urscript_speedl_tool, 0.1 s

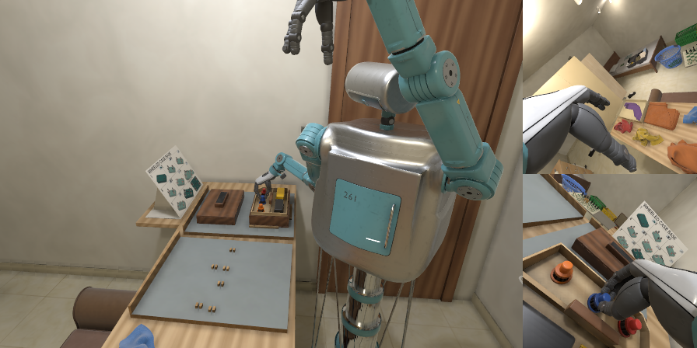R 0 741 1460, -1 100 -1, -99 -1 11, 10, tips 15 33 124, 24 59 125, 6 57 125. L 84 20 575, -14 98 -15, 66 20 73, 96, tips 15 12 123, 21 -106 124, 4 -106 125. Base. Camera 847, 0 39 92, 100 1 0

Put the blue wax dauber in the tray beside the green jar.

speedl(in_tool([0.000, 0.002, -0.004, 0.00, 0.00, 0.00]), a=5) # right
rq_move(255) # right
set_thumb([0.000, 0.000, 0.000]) # right
set_index([0.000, 0.000, 0.000]) # right
set_middle([0.000, 0.000, 0.000]) # right
speedl(in_tool([0.000, 0.000, 0.000, 0.00, 0.00, 0.00]), a=5) # left
rq_move(0) # left
set_thumb([0.000, 0.000, 0.000]) # left
set_index([0.000, 0.000, 0.000]) # left
set_middle([0.000, 0.000, 0.000]) # left
set_base([0.000, 0.000, 0.00])
